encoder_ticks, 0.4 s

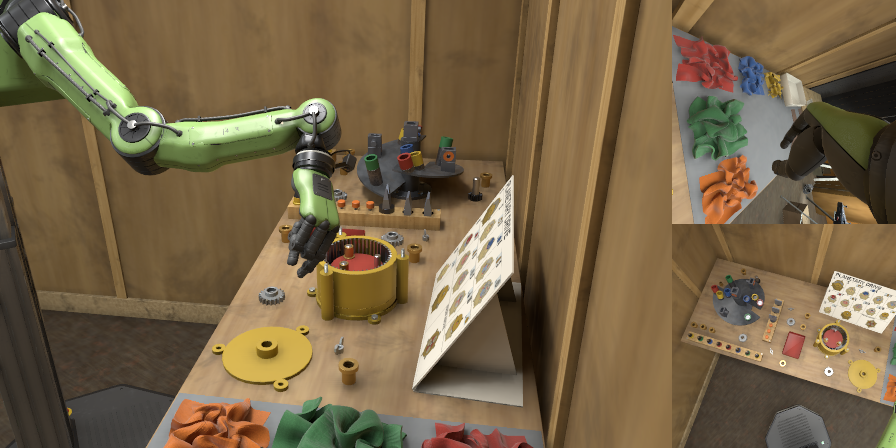R joints 29 56 59 -103 46, 348 -694 299, -50 1 -86, -2 -100 0, 11, tips 15 28 124, 15 66 126, 6 43 74, -10 40 66. Torso joints 840. Base. Camera 36 -1501 782, 38 82 -44, 90 -43 -2
2376,2682,2723,874,2566,11,15,28,124,15,66,126,6,43,74,-10,40,66,840,0,0,2048

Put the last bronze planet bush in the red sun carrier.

2377,2679,2723,875,2566,11,15,28,124,15,66,125,6,43,74,-10,41,65,840,36,2,2099
